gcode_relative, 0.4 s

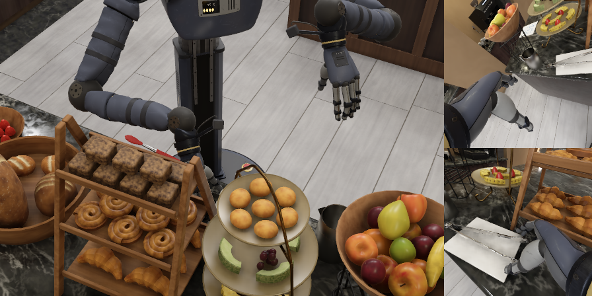R 597 -157 80, 25 43 -87, 87 -50 1, 84, tips 15 -3 125, 24 96 125, 6 97 125, -10 40 66, -21 39 60. L 528 169 280, 0 0 -100, -100 0 0, 96, tips 15 12 123, 21 -106 124, 4 -106 125, -13 -107 122, -28 -104 102. Camera 1524 -438 1249, -67 22 -71, 30 95 1

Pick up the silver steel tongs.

T1 G91 G1 X0.3 Y0.0 Z-6.0 A-0.3 B-0.3 C-0.4 S84.4
